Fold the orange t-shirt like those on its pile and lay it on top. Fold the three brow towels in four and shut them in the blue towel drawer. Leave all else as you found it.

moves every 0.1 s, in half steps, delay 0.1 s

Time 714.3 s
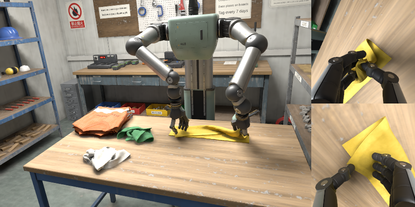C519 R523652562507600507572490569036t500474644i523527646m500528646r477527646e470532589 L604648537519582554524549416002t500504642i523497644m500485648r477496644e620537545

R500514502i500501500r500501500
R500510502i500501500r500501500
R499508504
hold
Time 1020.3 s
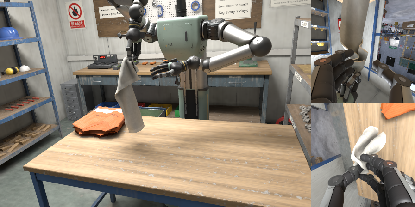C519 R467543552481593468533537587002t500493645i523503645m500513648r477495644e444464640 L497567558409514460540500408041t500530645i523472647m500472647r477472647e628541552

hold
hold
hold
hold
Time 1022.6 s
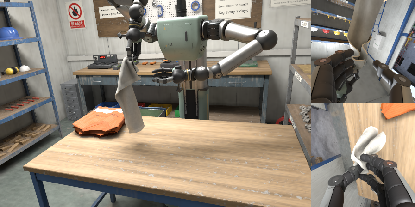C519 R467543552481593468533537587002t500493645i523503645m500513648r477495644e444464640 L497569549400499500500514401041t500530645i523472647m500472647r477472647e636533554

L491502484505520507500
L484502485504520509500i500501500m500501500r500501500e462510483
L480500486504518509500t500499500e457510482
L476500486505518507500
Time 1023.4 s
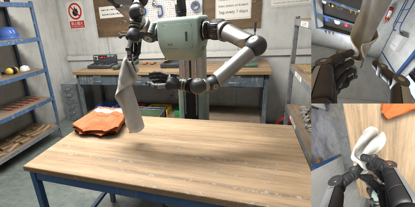C519 R467543552481593468533537587002t500493645i523503645m500513648r477495644e444463640 L490571541405486528469520407037t500528645i523473647m500473647r477473647e621539549

L487500496505516507500
L492500499503510505500
hold
hold
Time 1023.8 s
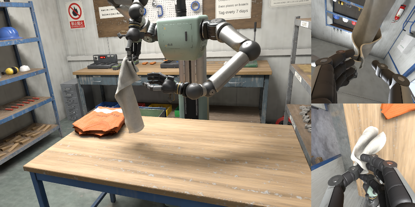C519 R467543552481593468533537587002t500493645i523503645m500513648r477495644e444463640 L487571540409482537459521411036t500528645i523474647m500474647r477474647e614544548

L501496504
hold
L497500504503498507500
L491502506507496516500
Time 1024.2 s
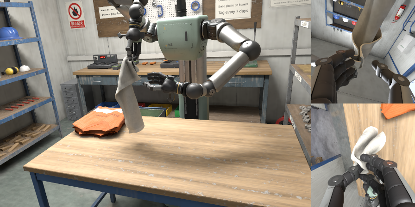C519 R467543552481593468533537587002t500493645i523503645m500513648r477495644e444463640 L487571540409481537460521411036t500528645i523474647m500474647r477474647e614544548

R499500504 L486502510509496518500
L481500513509496520500
L479500513510494522500
L479502514511494520500
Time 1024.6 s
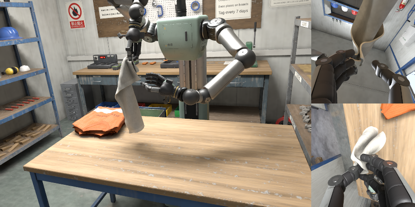C519 R467543552481593468533537587002t500493645i523503645m500513648r477495644e444463640 L484571541412466533459521411036t500528645i523474647m500474647r477474647e609554550

L479502513509494520500
L479500513509494520500i500501500m500501500r500501500
L481500513507496516500
L482498511t500499500
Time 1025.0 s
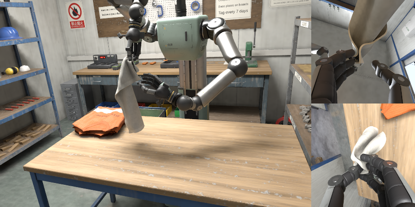C519 R467543553481593468533537587002t500493645i523503645m500513648r477495644e444463640 L480571543417451526459522411036t500528645i523474647m500474647r477474647e602566555

L482494511r500501500
L482490509t500498500
L484490511i500501500m500501500r500501500
L484492509
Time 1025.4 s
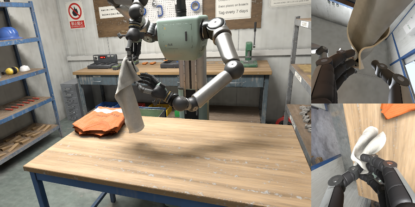C519 R467543553481593468533537587002t500493645i523503645m500513648r477495644e444463640 L476570545417450526459522411035t500527645i523475646m500475647r477475647e598568556

L486492508i500501500m500501500r500501500
L489492506m500501500
hold
L499498504
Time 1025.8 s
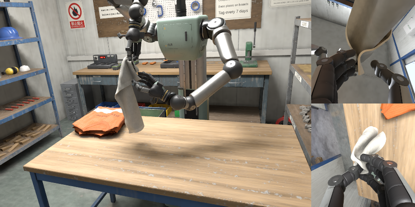C519 R467543553481593468533537587002t500493645i523503645m500513648r477495644e444463640 L473569546417450526459522411033t500526645i523476646m500476647r477476647e596568556

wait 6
L502496502t500498500i500502500m500502500r500503500
Lt500496499i500501500m500501500r500502500
Lt500499500i500500501r500501500
Lt500498500i500501500r500501500
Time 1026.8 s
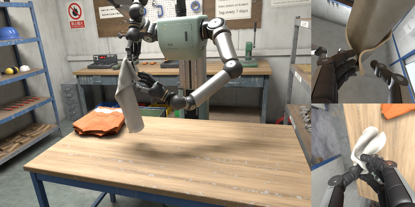C519 R467543553481593468533537587002t500493645i523503645m500513648r477495644e444463640 L473569546417450526459522411029t500524645i523477646m500477646r477478647e596568556

L499498504t500494498i500503499m500503499r500503499
Lt500498500i500503500m500502500r500502500e490498498
L501498504t500498500i500501500m500501500r500501500
L501496504t500494498i500503499m500503499r500503499
Lt500500501i500502500m500501500r500501500
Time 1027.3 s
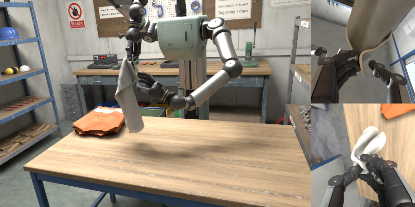C519 R467543553481593468533537587002t500493645i523503645m500513648r477495644e444463640 L473569546417450526459522411025t500521645i523479647m500479646r477479646e596567556

Lt500498500r500501500
Lt500502501i500499501m500498501r500499501
Lt500499500i500502500m500502500r500502500
Lt500498500i500501500m500501500r500501500
L501498504t500501500m500500501r500501500
Lt500499500i500503500m500502500r500502500
Lt500498500i500504500m500505500r500504500
Lt500498500i500501500m500502500r500501500
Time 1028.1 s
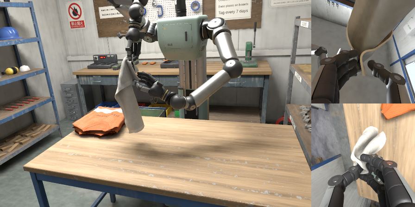C519 R467543553481593468533537587002t500493645i523503645m500513648r477495644e444463640 L473569546417450526459522411022t500519645i523481647m500480647r477481646e596567555

Lt500494498i500502499m500503499r500503499
Lt500499500i500502500m500502500r500501500
Lt500497500i500502500r500502500
Lt500502501i500499500m500499500r500499500
L501496504t500499501i500502500m500502500r500502500
Lt500498500r500501500
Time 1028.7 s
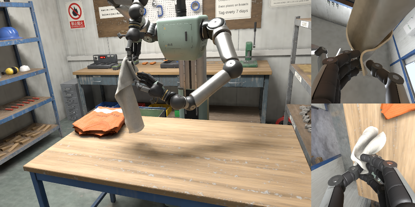C519 R467543553481593468533537587002t500493645i523503645m500513648r477495644e444463640 L473569546417450526459522411013t500515644i523485646m500484646r477485646e596567555

Lt500501500i500499500m500500501r500499500
Lt500499500i500502500m500502500r500502500
Lt500495498i500502499m500502499
Lt500501500i500499500m500501499r500499500
Lt500500501i500501500m500501500r500501500
Lt500497499i500501500m500502500r500502500
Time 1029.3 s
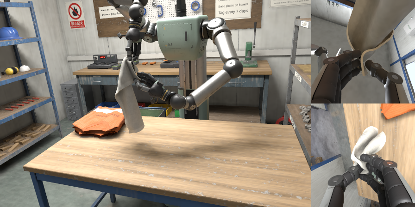C519 R467543553481593468533537587002t500493645i523503645m500513648r477495644e444463640 L473569546417450526459522411009t500513644i523486646m500487646r477486646e596567555

Lt500491497i500505499m500505499r500505499
Lt500485493i500508497m500508497r500508497
L499498504m500507497
Lt500490495i500505498m500507497r500505498
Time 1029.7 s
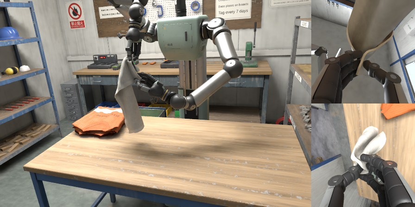C519 R467543553481593468533537587002t500493645i523503645m500513648r477495644e444463640 L473569546417450526459522411001t500508642i523492645m500489646r477491645e596567555

L501498504t500491496
Li500502500
L501498504r500501500
Lr500501500
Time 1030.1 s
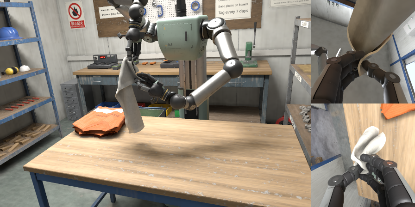C519 R467543553481593468533537587002t500493645i523503645m500513648r477495644e444463640 L473569547417450526459522411001t500506642i523495644m500488646r477495643e596567555

Lm500509497
Lr500501500
Lt500491496i500501500m500510497
hold
Li500502500r500501500
hold
Lm500511497r500501500
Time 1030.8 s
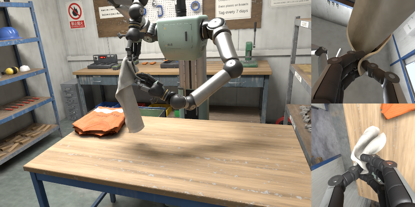C519 R467543553481593468533537587002t500493645i523503645m500513648r477495644e444463640 L473569547417450526459522411001t500505642i523495644m500487646r477496644e596567555

Lt500491496r500501500
Li500502499
Lm500511496r500501500
Lt500490495m500512496
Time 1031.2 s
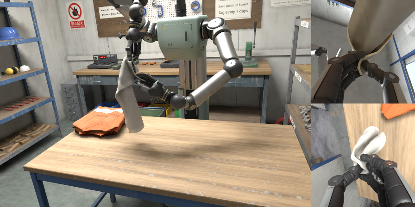C519 R467543553481593468533537587002t500493645i523503645m500513648r477495644e444463640 L473569547417450526459522411000t500505642i523496644m500487647r477496644e596567555

Lr500501500
Lr500501500
hold
R500498502498500498500 L502496502498500498500i500502500r500501500
R499500504494502489500 L508492501495500493500
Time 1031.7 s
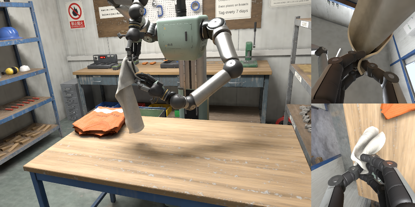C519 R467543553482593468533537587002t500493645i523503645m500513648r477495644e444463640 L473569547417450526459522411000t500505642i523496644m500487647r477497644e596567555

R499502504491504482500 L514488499492500488500
R497504506491506480500 L519482495490500486500i500502499
R495504503491506480500 L521482496489500484500
R497504504492504478500 L526482492489500484500i500502499r500501500
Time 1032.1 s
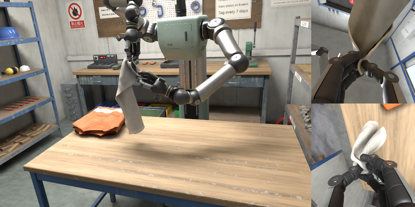C519 R467544553492593463540537584002t500493645i523503645m500513648r477495644e437467643 L476566546413459528462520410000t500505642i523497644m500487647r477498644e602560552

R499506504492504478500 L528480493491500484500
R497506504490504478500 L528478493491500484500
R497506504489504480500 L525478496489502484500
R497506504491504480500e469526523 L523478498489502484500
